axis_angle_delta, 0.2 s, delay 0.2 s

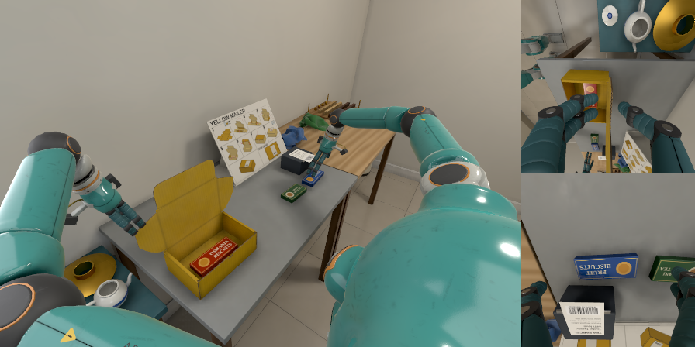R 522 -611 83, 21 1 -98, -10 100 -1, 126, tips 0 -91 135, 12 89 137, -12 91 136. L 622 164 235, 0 -34 -94, 100 0 0, 27, tips 0 23 145, 12 -22 147, -12 -22 146. Base. Camera 91 332 679, 53 -65 -54, -77 -64 2

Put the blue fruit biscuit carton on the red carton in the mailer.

right position: 1.0 -0.2 -2.6; thumb: 0.0 0.6 0.4; index: 0.0 -0.7 0.5; middle: 0.0 -0.7 0.5
left position: 0.0 0.0 0.0; thumb: 0.0 0.0 0.0; index: 0.0 0.0 0.0; middle: 0.0 0.0 0.0
base: 0.0 0.0 0.0
